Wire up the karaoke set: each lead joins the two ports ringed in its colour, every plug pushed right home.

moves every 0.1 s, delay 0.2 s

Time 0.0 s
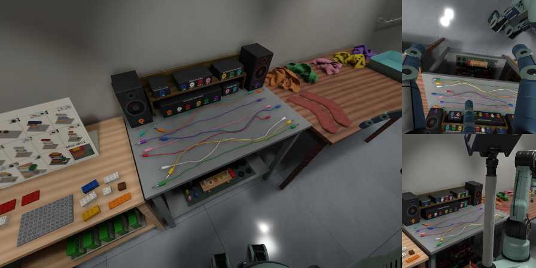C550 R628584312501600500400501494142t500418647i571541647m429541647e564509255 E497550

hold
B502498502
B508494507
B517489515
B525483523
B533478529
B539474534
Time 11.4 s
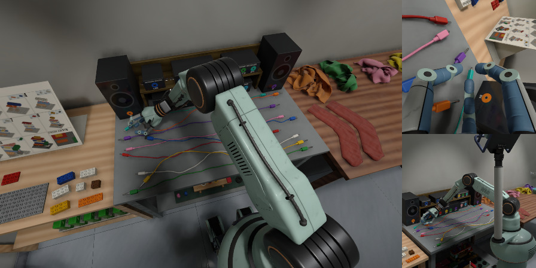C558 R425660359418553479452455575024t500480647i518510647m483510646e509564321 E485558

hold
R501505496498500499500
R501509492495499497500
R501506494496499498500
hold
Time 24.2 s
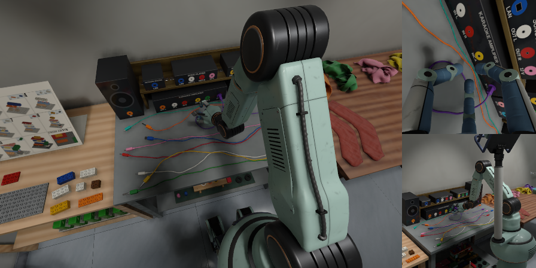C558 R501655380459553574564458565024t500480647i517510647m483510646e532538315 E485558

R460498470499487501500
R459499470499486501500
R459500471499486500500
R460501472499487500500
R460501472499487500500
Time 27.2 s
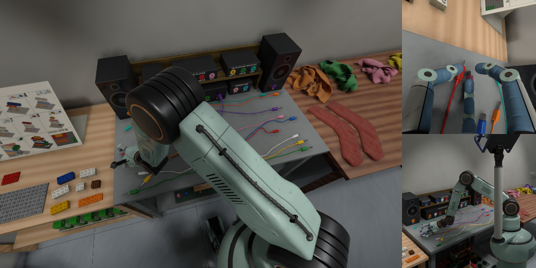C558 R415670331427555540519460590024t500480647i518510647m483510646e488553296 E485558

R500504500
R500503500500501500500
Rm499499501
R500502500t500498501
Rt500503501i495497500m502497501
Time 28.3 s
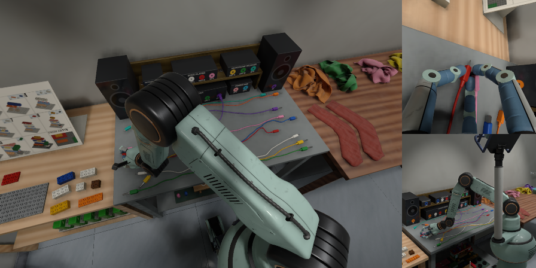C558 R415672331427554541520460589013t500486646i513507647m488509647e486556297 E485558

Rt500498500i495497499
Rt500500501i498499499m501497499
Rt500503499i496498497m505494497
Rt500507497i493496495m509492494
Ri492496495m510491494
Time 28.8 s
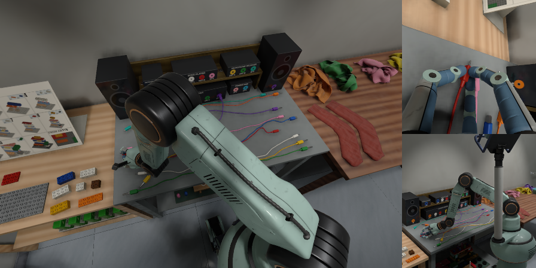C558 R414672331426554541520460589007t500487646i506503646m488510647e486556297 E485558

R501501501i494496496
R503496503m509492495
R507489506
R515483511500504500500i496498498m507493496
R524482515500509501500t500505498i498499499m505494497
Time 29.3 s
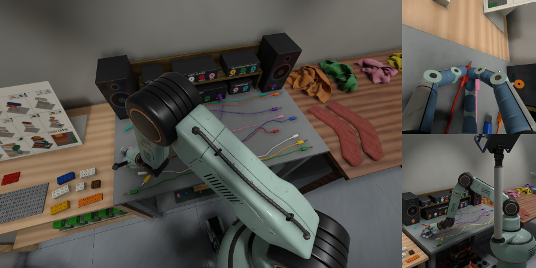C558 R415672331427554541520460590004t500487646i504502644m490509646e486556297 E485558

R530482521501513501500
R534483525502516501500
R536486527502517501500t500506497i497498498m506494496
R537488528502517501500t500507497i496498498m507493496
R536490529502517500500t500508496i495497497m508493495
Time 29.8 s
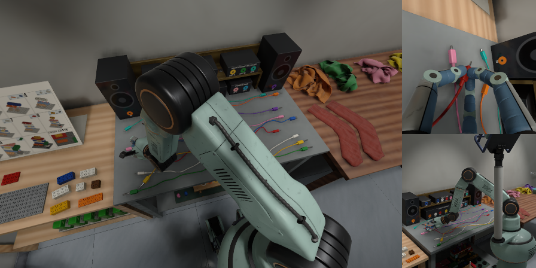C558 R429663341434553554537460584005t500487646i504502645m489508646e493547298 E485558

R535491530502518500500
R535493530502518501500
R536494532502518500500
R535496533502517500500
R534498533502517500500
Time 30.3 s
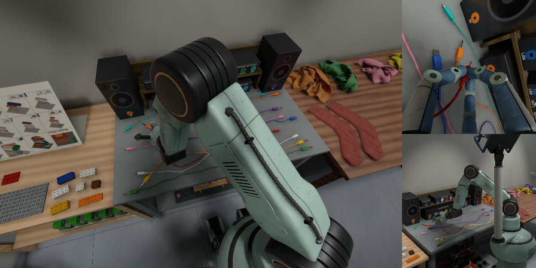C558 R449657358454550574562458566004t500487646i504502645m489508646e500543300 E485558

R534502533502518500500
R534506532502517500500
R533511530502515500500
R529513528502512500500
R525513525501508499500
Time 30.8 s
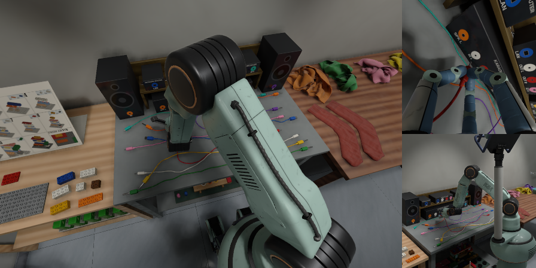C558 R470657377480547586580457542004t500487646i504502645m489508646e503545306 E485558

R518511521
R510509517500500500500t500506497i499499499m505494497
R504506513
R501503507
hold
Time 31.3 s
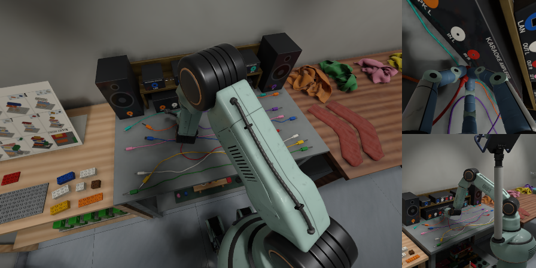C558 R481663390491546588584456531004t500487646i504502645m489508646e507553314 E485558

R500500500
hold
hold
R499500502499501500500
R499501504497502500500
R498501507495502500500
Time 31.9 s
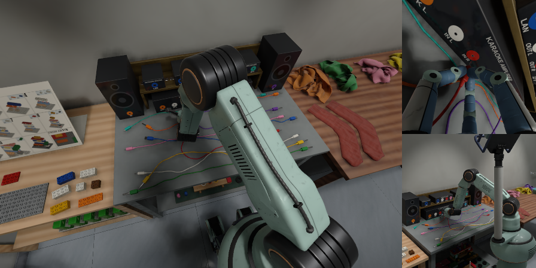C558 R482664392491546588584456531005t500487646i504502645m489508646e507554315 E485558

R498500509494502500500
R498499508
R497499507498501500500
R498500507
R498500506
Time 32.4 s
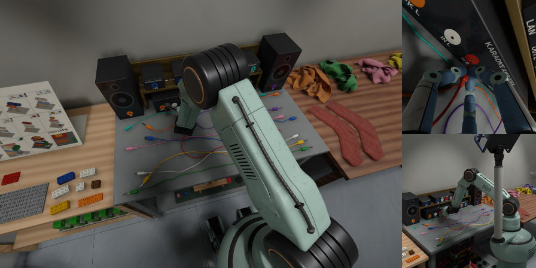C558 R481664396494552585585458532005t500487646i504502645m489508646e508553314 E485558

hold
R500500501
hold
hold
R499500503
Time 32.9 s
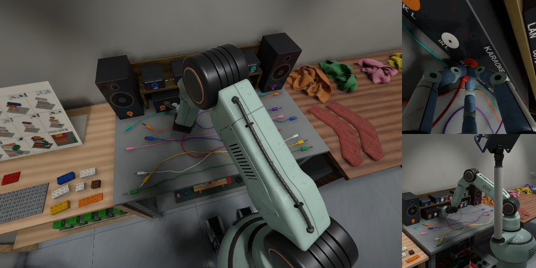C558 R480664398494553585585459532005t500487646i504502645m489508646e508553315 E485558

R499500505i500499500
R499500505
hold
Rt500507497i498498499m507494497
Rt500508496i497497498m508493496
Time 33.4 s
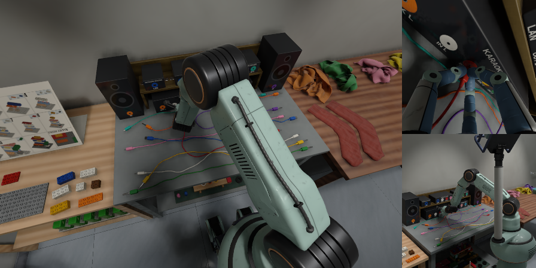C558 R480664399494553585585459532005t500487646i504502645m489508646e508554315 E485558

Rt500510495i494496497m510491494
Rt500515492i488492492m517488489
R500501502t500517490i486491490m520486487
Rt500517490m520486486
R500501502
hold
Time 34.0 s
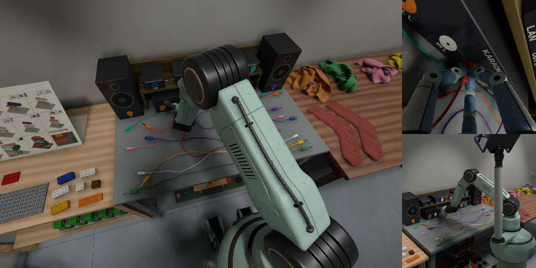C558 R480664399494553585585459532003t500488645i503502644m490508646e508554315 E485558

R499502503
R499502505
R499503506
R499503506
R499503506
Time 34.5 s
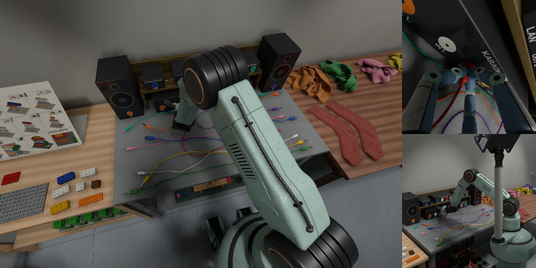C558 R480664400494553585585459532003t500488645i503502644m490508646e508554316 E485558

R498503507
R498504508
R498504508t500515492i484491488m521486486
hold
hold
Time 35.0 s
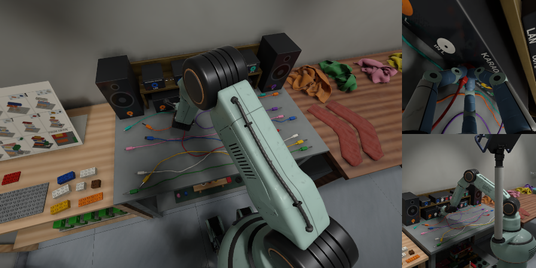C557 R479664401494553585585459532002t500489645i502502644m489508646e508555317 E485558

R499502503t500508497i492495495m511493494
R500500499t500500499i500500501m501500500
R500500499t500498500i502501500m498501500
R500500499t500496500i503502500m496501500
R501500498t500494500i510506500m495501499
R501500498t500494500i511506501m495501499
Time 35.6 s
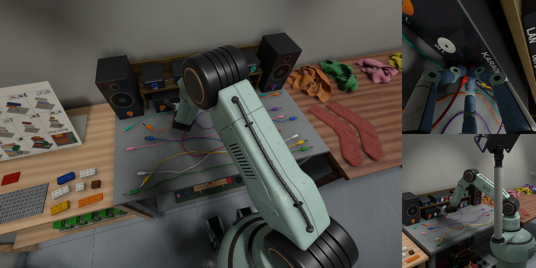C558 R480664400494553585585459532006t500486646i504502644m488510647e508554315 E485558

Rt500498501i510505502m498500500
R500500499t500500501
hold
hold
R502494494i501501501
R503488487499499500500
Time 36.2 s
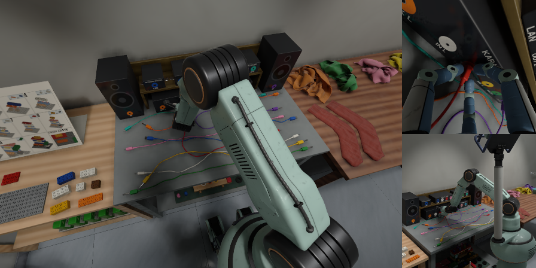C558 R480664399494553585585459532021t500481647i515509646m484510647e508554315 E485558

R503484482500494500500
R501484480500489500500
R498485478499485500500
R495486477499482500500t500499500
R491488477500481500500
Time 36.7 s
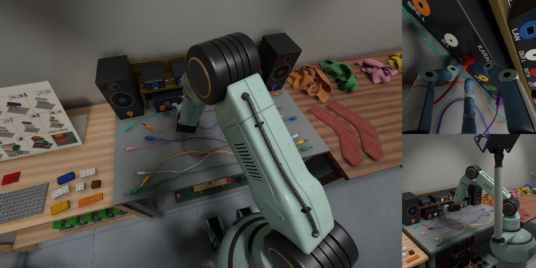C558 R481658392487553584582459539022t500481647i516510647m484510647e511546312 E485558

R487491477500481501500m499500500
R484494478499481501500
R482495479499481500500
R481496480500481500500
R480497481500481501500
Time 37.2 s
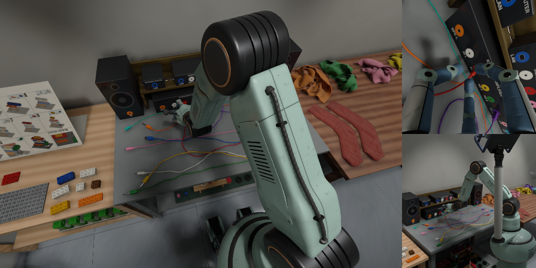C558 R474652379459554574564459565023t500481647i516510647m483510647e518537308 E485558

R479499482499481501500
R479500482499480500500
R479502482500480500500
R480503481500481501500
R480505482499481501500
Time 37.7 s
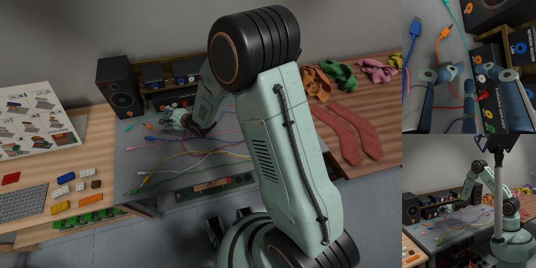C558 R463651367436554554537459584023t500480647i516510647m483510647e520536308 E485558

R479506483499481500500
R479508483500480500500
R479509483500480500500
R478510484499481500500
R478510485499481500500
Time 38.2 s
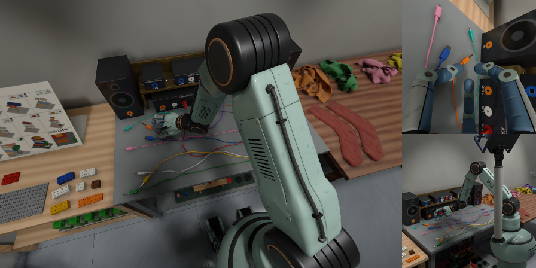C558 R451654357421554528505460591023t500480647i516510647m483510647e519540311 E485558

R478511486500481501500
R478510487500481501500
R479509489499483500500
R482508490499485500500
R484507491500487500500
